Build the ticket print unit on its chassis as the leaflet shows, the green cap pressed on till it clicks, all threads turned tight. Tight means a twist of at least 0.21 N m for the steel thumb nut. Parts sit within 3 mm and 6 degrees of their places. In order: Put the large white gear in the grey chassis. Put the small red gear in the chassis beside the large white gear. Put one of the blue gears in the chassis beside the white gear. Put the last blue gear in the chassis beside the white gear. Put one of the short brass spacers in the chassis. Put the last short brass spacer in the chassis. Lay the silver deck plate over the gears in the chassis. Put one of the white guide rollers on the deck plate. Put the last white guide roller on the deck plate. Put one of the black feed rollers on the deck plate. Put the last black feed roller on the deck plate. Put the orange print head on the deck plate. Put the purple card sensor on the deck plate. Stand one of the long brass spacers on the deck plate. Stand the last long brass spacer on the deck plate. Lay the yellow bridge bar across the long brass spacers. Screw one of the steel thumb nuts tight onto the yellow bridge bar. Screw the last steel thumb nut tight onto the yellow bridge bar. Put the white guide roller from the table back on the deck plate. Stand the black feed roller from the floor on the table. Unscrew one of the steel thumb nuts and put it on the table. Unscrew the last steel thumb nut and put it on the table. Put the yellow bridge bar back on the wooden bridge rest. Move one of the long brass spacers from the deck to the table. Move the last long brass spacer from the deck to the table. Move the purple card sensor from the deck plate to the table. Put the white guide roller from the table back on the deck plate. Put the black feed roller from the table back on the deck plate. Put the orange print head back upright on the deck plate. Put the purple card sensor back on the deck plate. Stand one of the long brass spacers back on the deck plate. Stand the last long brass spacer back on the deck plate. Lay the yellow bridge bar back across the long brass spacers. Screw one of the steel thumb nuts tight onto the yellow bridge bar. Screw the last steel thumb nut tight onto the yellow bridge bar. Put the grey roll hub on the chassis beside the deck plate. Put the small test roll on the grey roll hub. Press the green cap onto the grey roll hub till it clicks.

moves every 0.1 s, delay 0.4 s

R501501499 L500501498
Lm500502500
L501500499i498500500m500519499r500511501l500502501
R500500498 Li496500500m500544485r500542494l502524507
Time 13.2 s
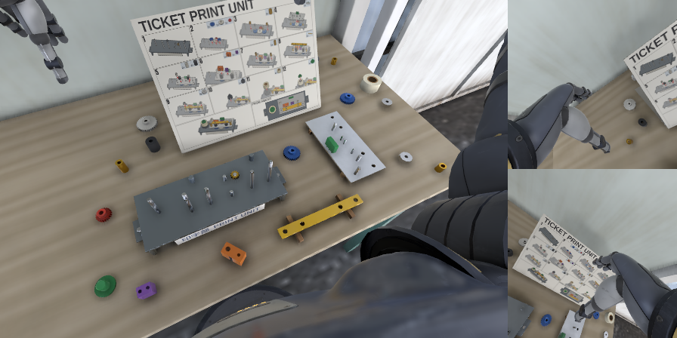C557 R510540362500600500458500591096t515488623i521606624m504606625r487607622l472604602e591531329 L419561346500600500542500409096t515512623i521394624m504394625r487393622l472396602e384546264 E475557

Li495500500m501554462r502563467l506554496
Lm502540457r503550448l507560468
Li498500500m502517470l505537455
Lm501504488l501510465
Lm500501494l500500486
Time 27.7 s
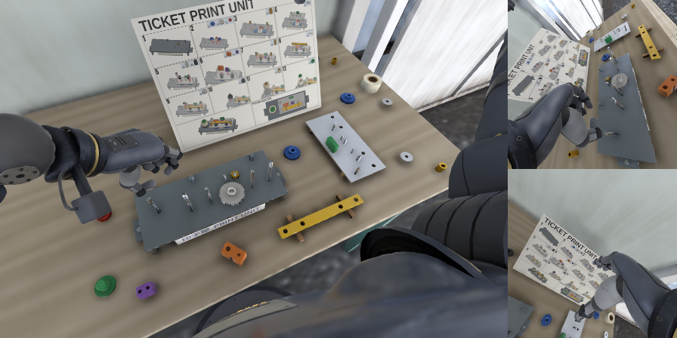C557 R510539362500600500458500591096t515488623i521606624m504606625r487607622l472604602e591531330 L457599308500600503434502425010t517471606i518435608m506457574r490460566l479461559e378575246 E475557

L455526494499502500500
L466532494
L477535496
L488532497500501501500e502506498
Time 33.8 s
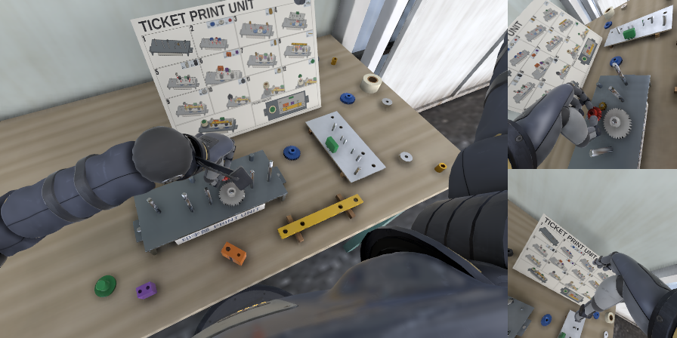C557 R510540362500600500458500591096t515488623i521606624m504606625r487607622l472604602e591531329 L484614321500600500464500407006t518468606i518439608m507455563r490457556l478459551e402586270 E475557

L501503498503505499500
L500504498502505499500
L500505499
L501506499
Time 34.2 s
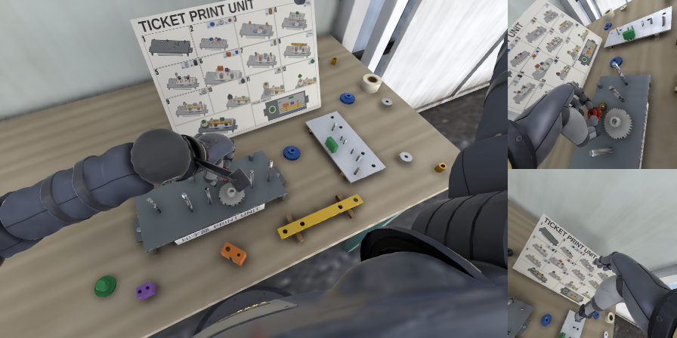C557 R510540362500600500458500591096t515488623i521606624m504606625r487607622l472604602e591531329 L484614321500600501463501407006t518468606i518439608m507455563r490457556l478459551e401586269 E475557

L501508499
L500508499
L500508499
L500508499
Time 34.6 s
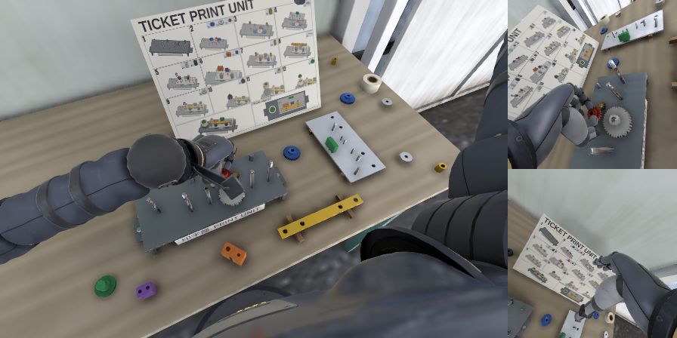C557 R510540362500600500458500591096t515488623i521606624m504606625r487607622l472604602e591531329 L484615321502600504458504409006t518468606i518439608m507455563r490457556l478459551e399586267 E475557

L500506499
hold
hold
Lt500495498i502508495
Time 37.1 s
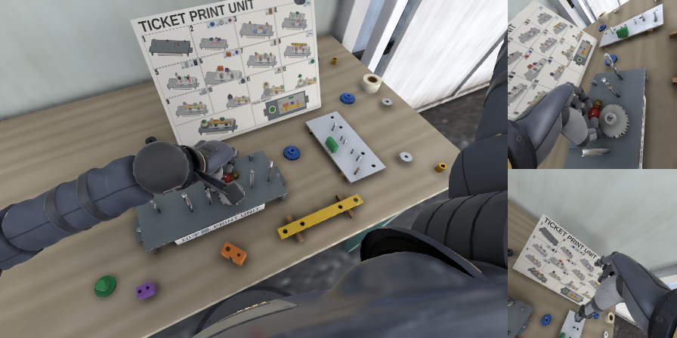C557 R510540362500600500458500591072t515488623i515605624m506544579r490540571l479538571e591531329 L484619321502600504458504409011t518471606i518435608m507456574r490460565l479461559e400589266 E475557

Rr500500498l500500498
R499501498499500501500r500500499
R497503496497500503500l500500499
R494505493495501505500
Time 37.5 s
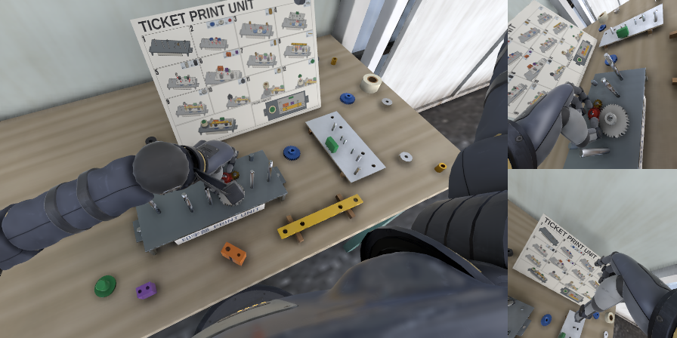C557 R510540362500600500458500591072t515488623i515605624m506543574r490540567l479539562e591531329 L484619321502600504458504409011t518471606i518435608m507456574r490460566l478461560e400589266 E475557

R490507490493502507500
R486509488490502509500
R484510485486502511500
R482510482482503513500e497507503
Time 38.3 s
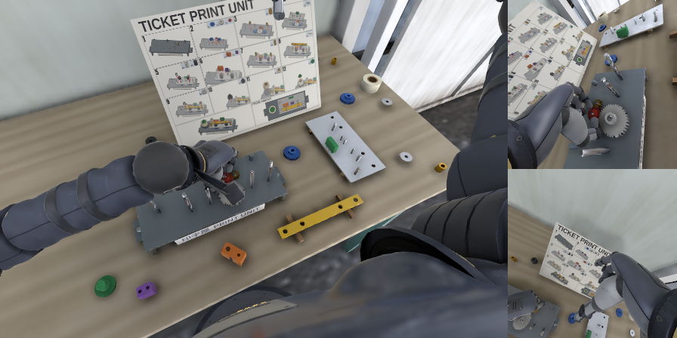C557 R502544355483597480460512591072t515488623i515605624m506543574r490540566l479539560e590534330 L484619321502600504458504409011t518471606i518435608m507456574r490460566l478461560e400589266 E475557

R477496472464511517500
R478491473459512516500
R480486475454513515500e499515502
R482481480450514513500
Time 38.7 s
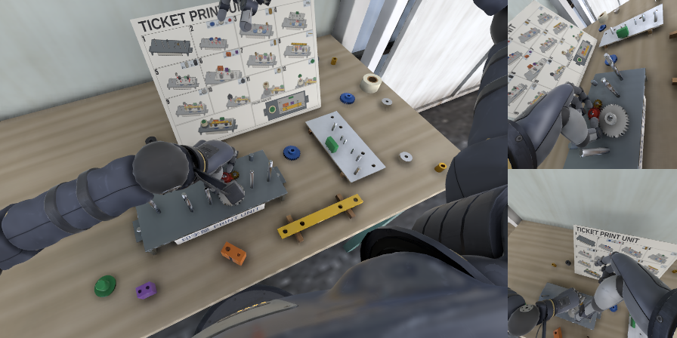C557 R492545346462580454464533587072t515488623i515605624m506543574r490540566l479539560e591538331 L484619321502600504458504409011t518471606i518435608m507456574r490460566l478461560e400589266 E475557

R485477486446515510500
R488474494442514508500
R491472502439513507500
R494472511437512506500
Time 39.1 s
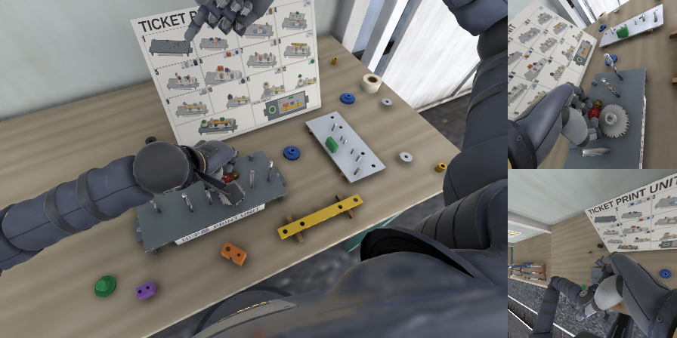C557 R481539332435523428465575556072t515488623i515605624m506543574r490540566l479539560e591544331 L484619321502600504458504409011t518471606i518435608m507456574r490460566l478461560e400589266 E475557

R498471518436510506500
R502472525437508507500
R506473532440507508500
R510474536444508510500
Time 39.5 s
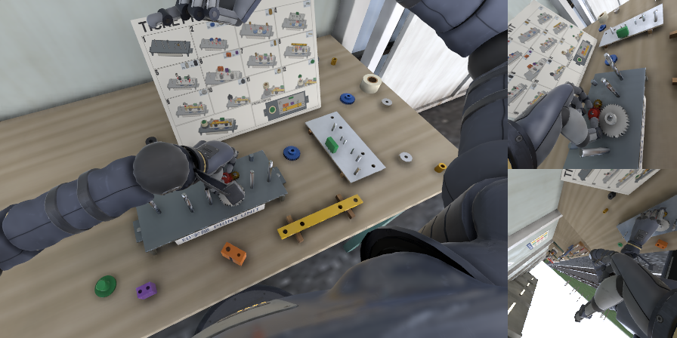C557 R475524332422459452461591487072t515488623i515605624m506543574r490540566l479539560e593551331 L484619321502600504458504409011t518471606i518435608m507456574r490460566l478461560e400589266 E475557

R514477537449511511500e504510496
R517483535456513510500e506506495
R518490532463515508500e504505496
R519498529468516504500
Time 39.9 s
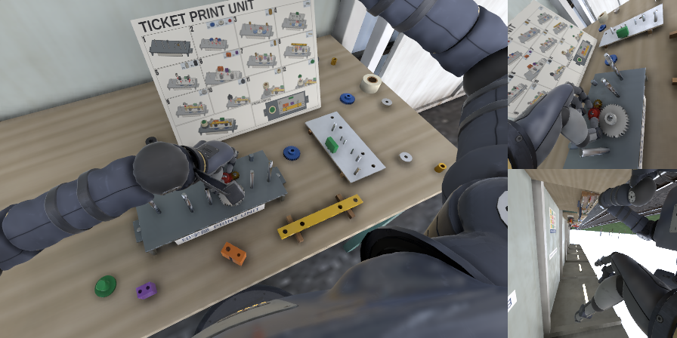C557 R476511347425435514449543426072t515488623i515605624m506543574r490540566l479539560e595558329 L484619321502600504458504409011t518471606i518435608m507456574r490460566l478461560e400589266 E475557

R519509526469515500500
R520519523469514498500e505503495
R520529520467513496500e506504495
R520539515464511494500e506503495
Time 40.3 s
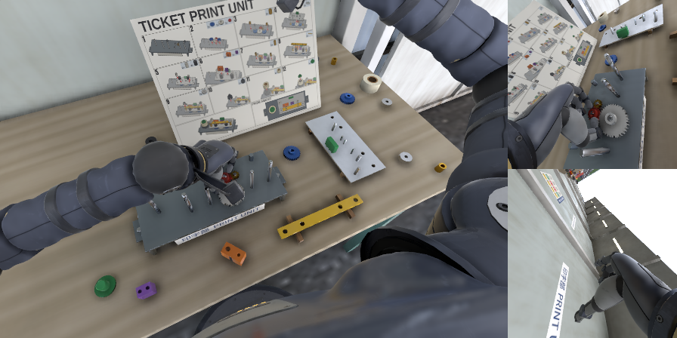C557 R482505363439449560433493426072t515488623i515605624m506543574r490540566l479539560e599560326 L484619321502600504458504409011t518471606i518435608m507456574r490460566l478461560e400589266 E475557

R521546510462509493500e505503495
R521550503461508493500e505503495
R522552496461507493500e505503495
R522552490462507493500e503503496
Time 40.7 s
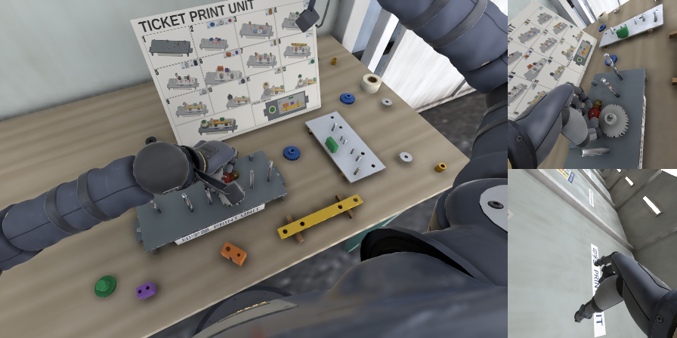C557 R491514375453486587420465452072t515488623i515605624m506543574r490540566l479539560e603561322 L484619321502600504458504409011t518471606i518435608m507456574r490460566l478461560e400589266 E475557

R522549484463506493500e502503497
R522545478464506493500e501503498
R522541474466506492500e502504498
R521535472469505492500e499503500
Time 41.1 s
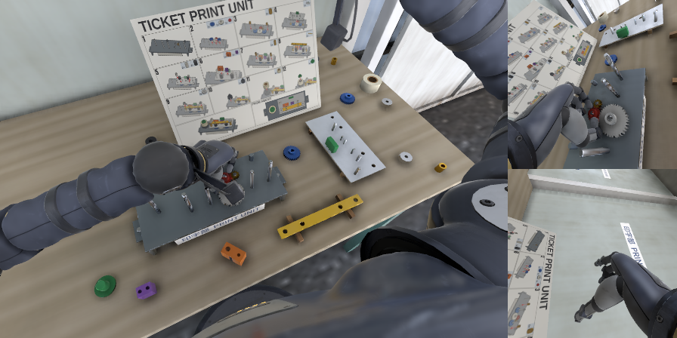C557 R501540377467547582411456489072t515488623i515605624m506543574r490540566l479539560e608561318 L484619321502600504458504409011t518471606i518435608m507456574r490460566l478461560e400589266 E475557

R521529472473505493500e500504499
R520524472476504493500e499504500
R518520473479503493500e498504501
R516515476482503493500e497503503
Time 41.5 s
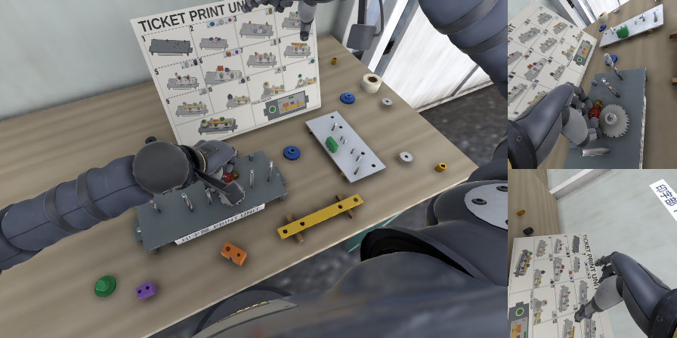C557 R511560366480585549407468518072t515488623i515605624m506543574r490540566l479539560e611561314 L484619321502600504458504409011t518471606i518435608m507456574r490460566l478461560e400589266 E475557

R514512479485502494500e497505503
R512508482488501495500e496506504
R509506486491501496500
R507505490494501497500
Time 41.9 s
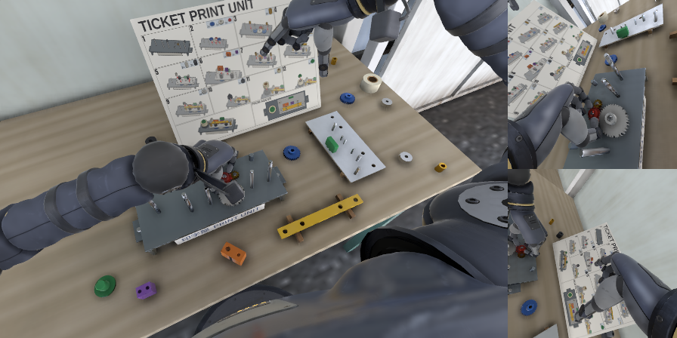C557 R519570354492598518406487531072t515488623i515605624m506543574r490540566l479539560e614560311 L484619321502600504458504409011t518471606i518435608m507456574r490460566l478461560e400589266 E475557

R504503494496501499500
hold
R501501499500500500500
hold
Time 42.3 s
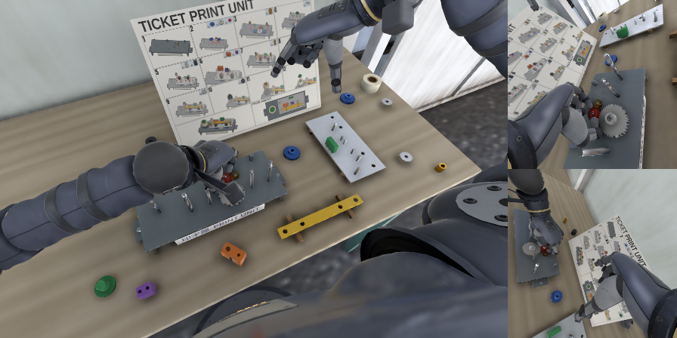C557 R524573347499600502406498534072t515488623i515605624m506543574r490540566l479539560e615560310 L484619321502600504458504409011t518471606i518435608m507456574r490460566l478461560e400589266 E475557

hold
hold
hold
R502501497
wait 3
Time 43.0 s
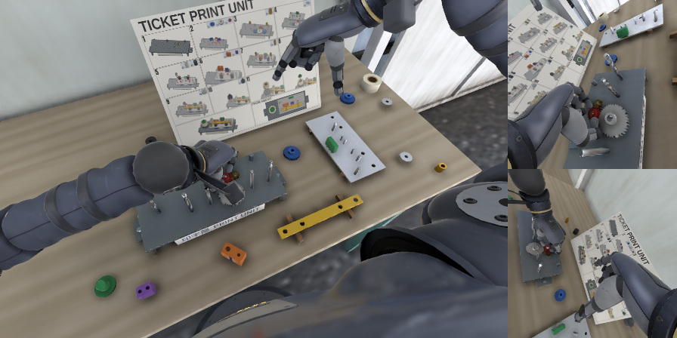C557 R524574346500600500406500534072t515488623i515605624m506543574r490540566l479539560e615560310 L484619321502600504458504409011t518471606i518435608m507456574r490460566l478461560e400589266 E475557

hold
hold
hold
hold
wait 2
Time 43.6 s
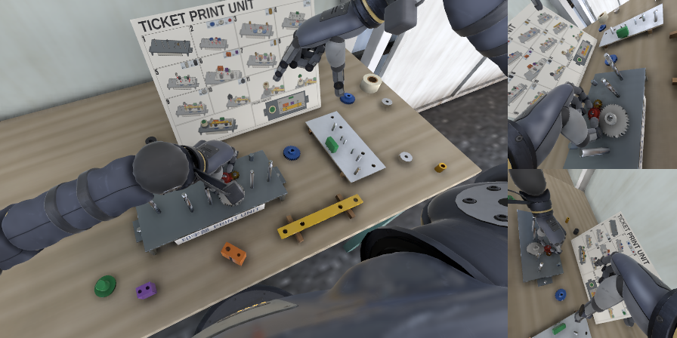C557 R525574346500600500406500534072t515488623i515605624m506543574r490540566l479539560e615559310 L484619321502600504458504409011t518471606i518435608m507456574r490460566l478461560e400589266 E475557

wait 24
R501509498500499500500t500503501i500492502 L500491499
R501519498499497500500t500511502i500483500 L499480498
R501528499497493501500t500511501i500484497 L494468498500499500500
R502533500495488502500t500512500i500488491 L487462498500497500500
R502535500494485502500t500509496i501488484 L476461497500493501500
R501535499494484501500t500510491i501489487 L466465496499490501500e479477493
R500534499494483501500t500512483i501490492 L458472495499487500500e475480485
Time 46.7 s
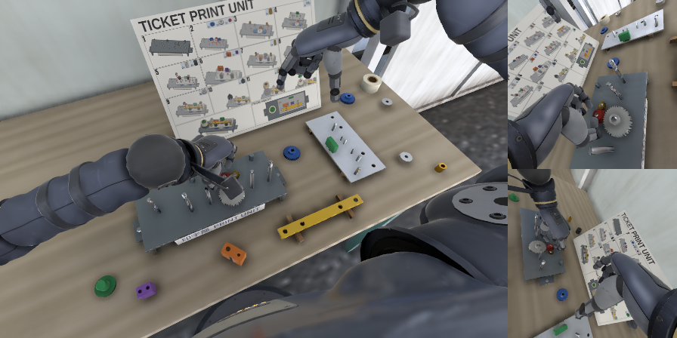C557 R525579345500600499405500531058t515495625i515592625m506543574r490540566l479539560e616559309 L483613321502600504458504409011t518471606i518435608m507456574r490460566l478461560e399587267 E475557

R499533499494483500500t501510486i501492498 L454478495499485500500
R500533499494483500500t501510491 L452482495499485500500
R500533499494483499500t500507498i500499500 L452483495499485500500
R500533499494484499500t500505498i501494498m500500499r500500499l500501498 L452484495499485501500
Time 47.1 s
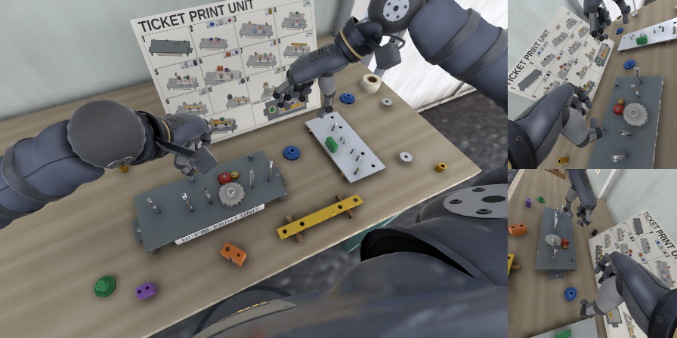C557 R525594345499599490400500510035t516509619i516576609m506543574r490540566l479539560e616563308 L471597320501600504469504405011t518471606i518435608m507456574r490460566l478461560e394578267 E475557

R500533500494484499500t500500499i500499500m500501500r500499500l500500499 L452483495499485501500
R500532499495486499500t501502500r500500501 L452483494499485500500
R500531499496490498500t500502500i500499500r500500501 L451483495499485500500
R500526499498495499500t500508498i501492497m500500498r500501498l500501498 L451484495499486500500
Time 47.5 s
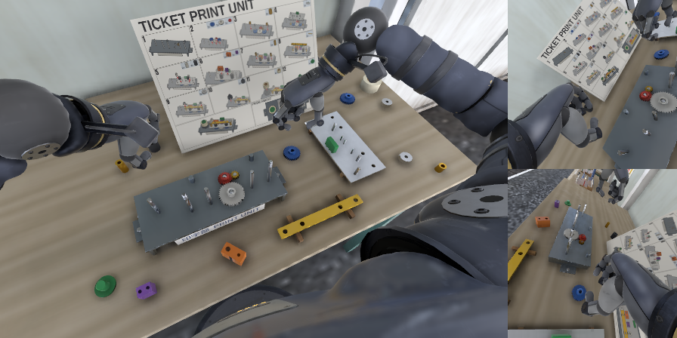C557 R525608345503598480401500484020t516521607i517570608m506543574r490540566l479539560e610574312 L451589318501600503491503400011t518471606i518435608m507456574r490460566l478461560e383572257 E475557

R500519499500498500500t500502500i500501500m500499500r500500499l501500500 L452485495499487500500e487487475
R501511499r500500501 L454487494499490501500
R501504498m500500501r500500501l500500501 L458491495499494501500
L471500496
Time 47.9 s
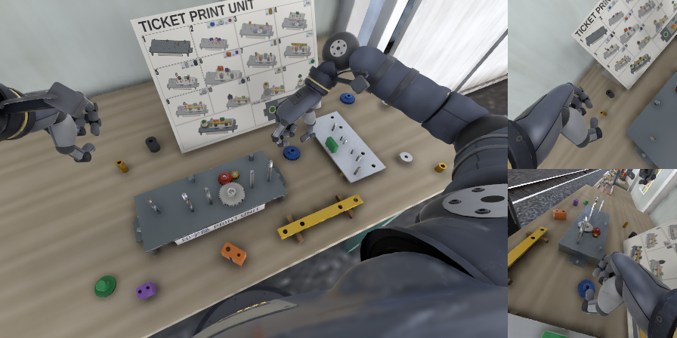C557 R525619345509596474405500468018t517523606i517568607m506544574r490540566l479539559e602582315 L432583316500600502510502401011t518471606i518435608m507456574r490460566l478461560e375567246 E475557

Rt500499500 L484508498500499500500
L494507499
hold
hold
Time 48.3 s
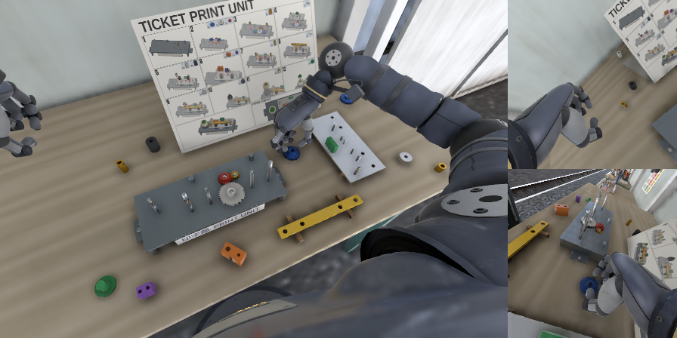C557 R525625345509596474406500466015t517525606i517568607m506543574r490540566l479539559e601584315 L412577315500600500525500403011t518471606i518435608m507456574r490460566l478461560e370563234 E475557

hold
hold
hold
R501502499500502500500
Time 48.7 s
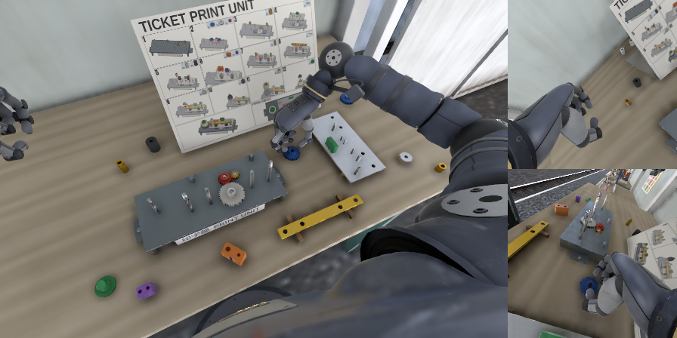C557 R525625345509596475406500466016t517525606i517569607m506544574r490540566l478539559e601584315 L408579314500600500526500403011t518471606i518435608m507456574r490460566l478461560e369563230 E475557

R501505499500504500500
R501506499500506499500
R501507499499507499500
R501508499500505500500
R502509499
R501506499
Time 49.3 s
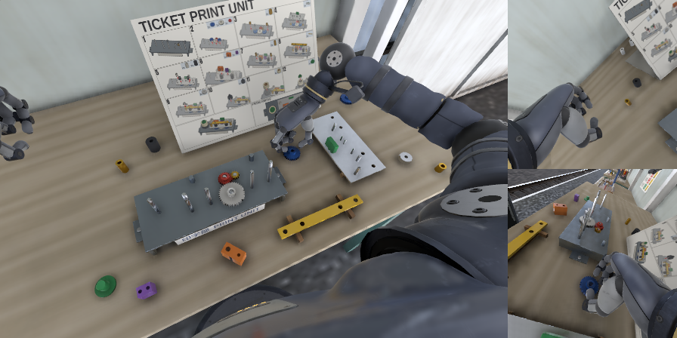C557 R525626345508596474405500469016t517525606i517569607m506544574r490540566l478539559e602584314 L408579314500600500526500403011t518471606i518435608m507456574r490460566l478461560e369563230 E475557

hold
hold
Rt500505500i500496500
hold
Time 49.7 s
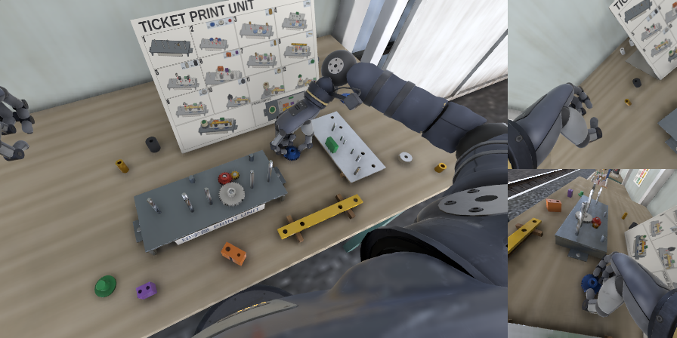C557 R525629345507596473403500475016t517525606i517569607m506544574r490540566l478539559e603584313 L408579314500600500526500403011t518471606i518435608m507456574r490460566l478461560e369563230 E475557

Ri500496501
Ri500496501
Ri500495501
Rt500502500i500495500
Rt501503500i501495500
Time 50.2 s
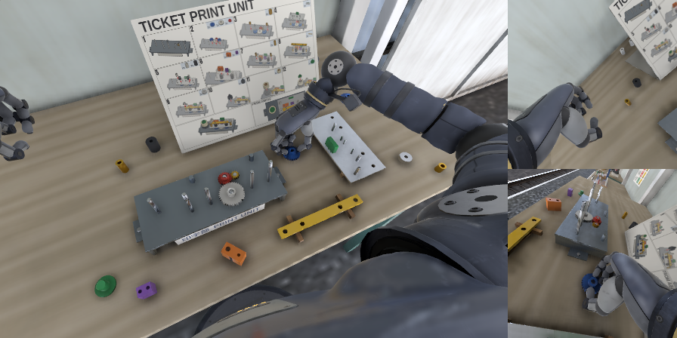C557 R525629345507596473403500475013t517527606i517567607m506544574r490540566l478539559e603584313 L408579314500600500526500403011t518471606i518435608m507456574r490460566l478461560e369563230 E475557

Rt500499500i500499500
Rt500502499i500497498m500500499r500500499
Rt500505498i501495497m500500497r500500497l501500497
Rt501506498i501494497m500500497
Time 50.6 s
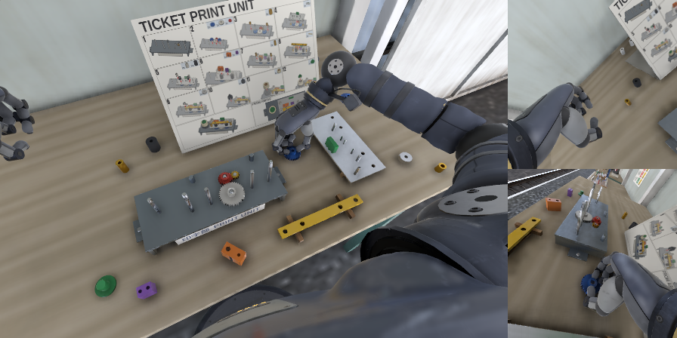C557 R525629345507596473403500475007t517530606i518561608m506544574r490540566l478539559e603584313 L408579314500600500526500403011t518471606i518435608m507456574r490460566l478461560e369563230 E475557

Rm500500497r500500497
Rm500500497r500500497l501501498
Rm500500497l501501498
Rm500500497r500500497l500500498
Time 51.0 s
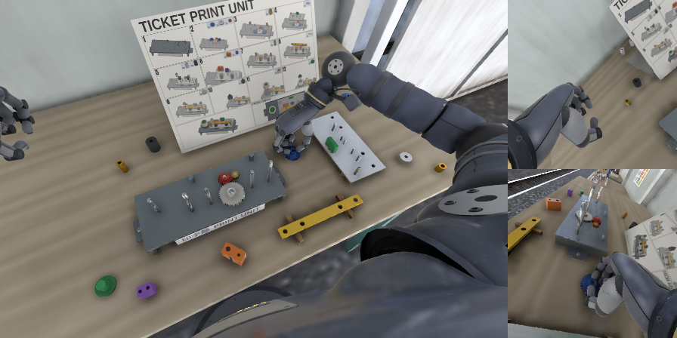C557 R525629345507596473403500475006t518531606i518560607m506544573r490540565l479539558e603584313 L408579314500600500526500403011t518471606i518435608m507456574r490460566l478461560e369563230 E475557

Rt499504497m500500497l500500498
Rm500500497r500501497l500500498
hold
Rm500501497r500501498l500501498
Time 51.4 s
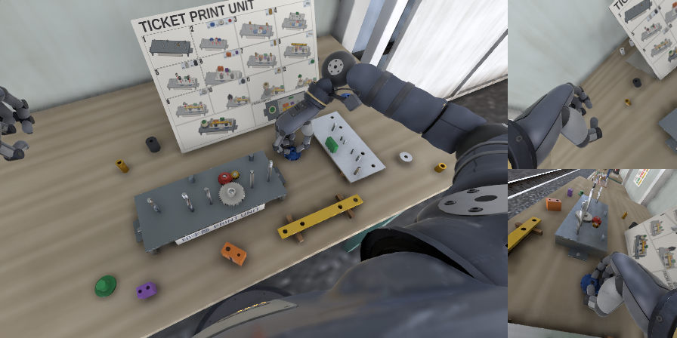C557 R525629345507596473403500475005t518532606i518560608m506544569r490540561l479540555e603584313 L408579314500600500526500403011t518471606i518435608m507456574r490460566l478461560e369563230 E475557

hold
Rr499501499
hold
hold
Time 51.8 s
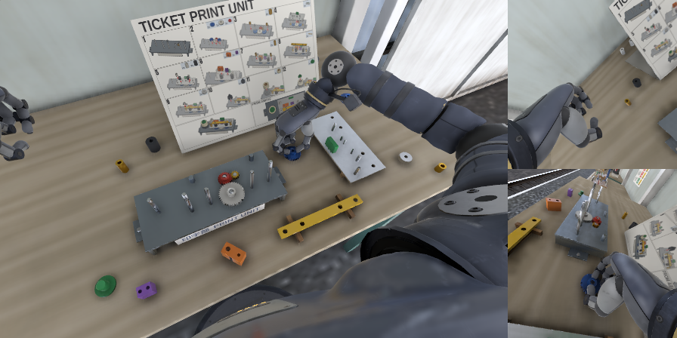C557 R525629345507596473403500475005t518532606i518560608m506544565r490541558l479540553e603584313 L408579314500600500526500403011t518471606i518435608m507456574r490460566l478461560e369563230 E475557

R501492498r500501499l500501499
R501481498
R500466499t499503498i501494497r500501499
R498456497500501500500t499500499i501496498
R492452491500504500500m500500501r500500501l501499501
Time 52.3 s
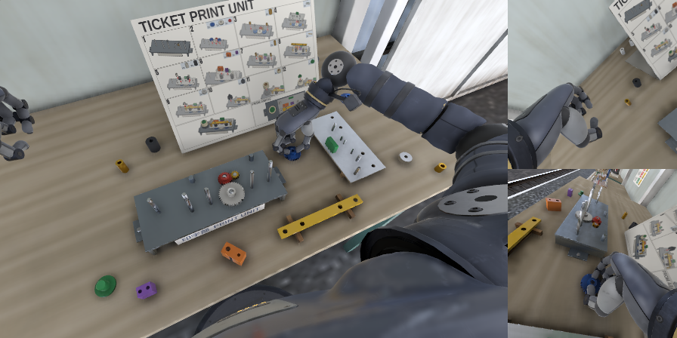C557 R525629345507596473403500475006t518532606i518561608m506545563r490542557l478541551e603584313 L408579314500600500526500403011t518471606i518435608m507456574r490460566l478461560e369563230 E475557

R485454485500508500500m500500502r500500502l501499502
R477461479500512500500i500497499
R470468474500515500500m500500502r500500501
R465476470500515501500l500500501
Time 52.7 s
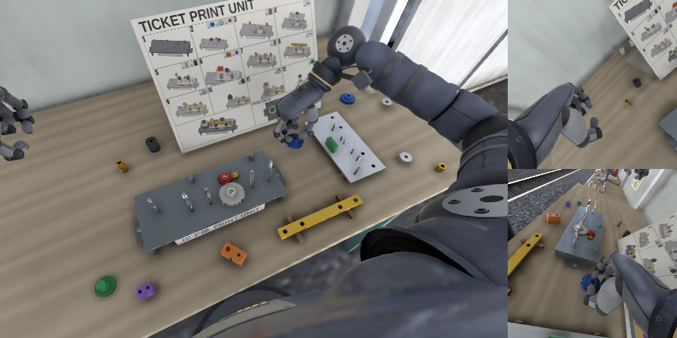C557 R524613345507596473403501476006t518532606i518561608m506545563r490543556l478542550e604580315 L408579314500600500526500403011t518471606i518435608m507456574r490460566l478461560e369563230 E475557

R463481467499515501500
R462483466499516501500i501497498
R462483467500516500500
R462485467500516500500
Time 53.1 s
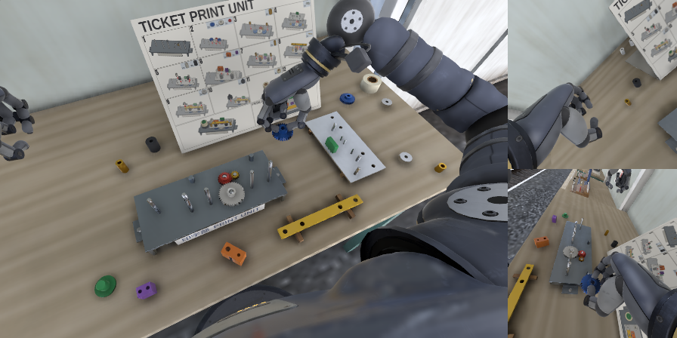C557 R515598337503596473400501492006t517531606i518560608m506545565r490543558l479541552e604577317 L408579314500600500526500403011t518471606i518435608m507456574r490460566l478461560e369563230 E475557

R462487467500516501500t500502499i501496498m500500499
R462496467500513501500r500500499l500500499
R465507469499510500500t500503499i501495498m500500498
R474522477499506500500t500502499i500495498r500501498l500501498
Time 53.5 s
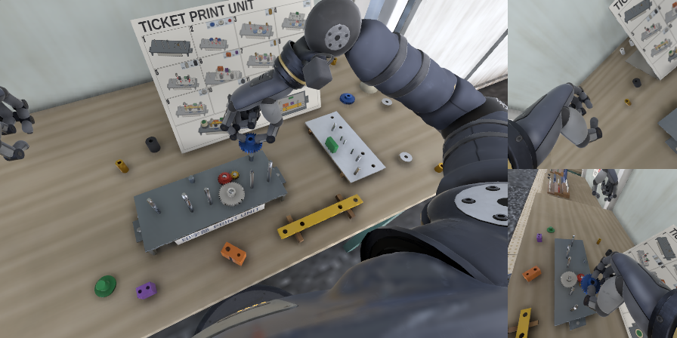C557 R496589322496596473401501517006t517531606i518560608m506545566r490542558l478541553e596578322 L408579314500600500526500403011t518471606i518435608m507456574r490460566l478461560e369563230 E475557

R485532485500503500500t500500499i500497498r500500499l501500499
R494531492m500500501r500500501l501500501
R499522497i501496498
R501512499i500497499
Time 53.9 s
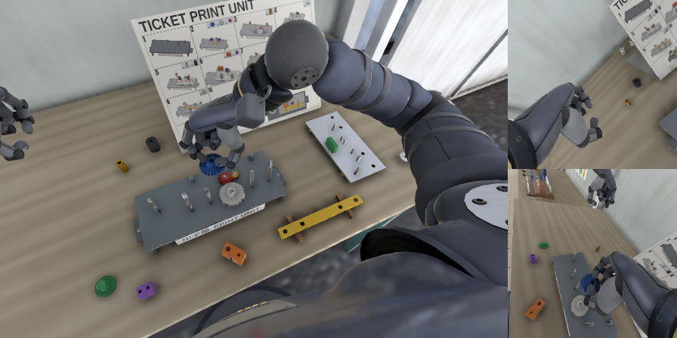C557 R481589309491596474406500534006t517532606i519561608m506545564r490542557l478541552e579582330 L408579314500600500526500403011t518471606i518435608m507456574r490460566l478461560e369563230 E475557

Rm500500501
R500501499
hold
hold
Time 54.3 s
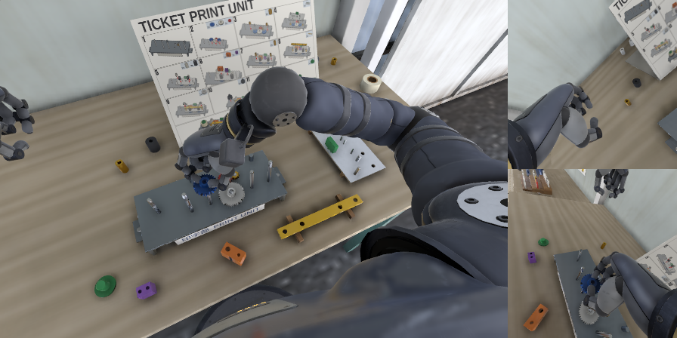C557 R478600306491596474406501535006t518531605i518560608m506545565r490543558l479541552e576589328 L408579314500600500526500403011t518471606i518435608m507456574r490460566l478461560e369563230 E475557

hold
R500501499501499501500
R499503499502497502500
R500505498502497502500
R500506498
R500506499
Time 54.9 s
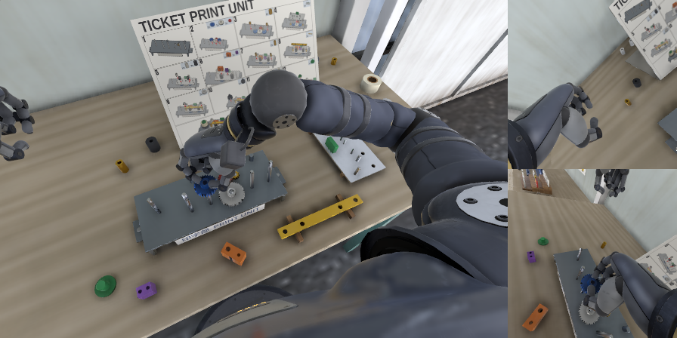C557 R478601306491596474406500535006t518531605i518560608m506545565r490543558l479541553e577589327 L408579314500600500526500403011t518471606i518435608m507456574r490460566l478461560e369563230 E475557

R500507499501500500500
R501511499
R501516499
R501521499
